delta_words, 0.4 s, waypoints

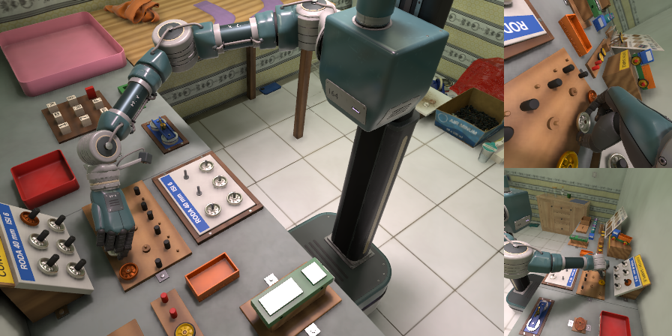R -303 738 481, -28 93 -25, 61 -2 -79, 23, tips 15 19 124, 15 71 126, 6 43 74, -10 40 66, -21 39 59. Base. Camera 765, 0 71 70, 100 0 0

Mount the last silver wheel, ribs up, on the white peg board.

R up 13 tipaway 0 close 17t501515497i502485496m500500495r500500495l501501496 B500499500
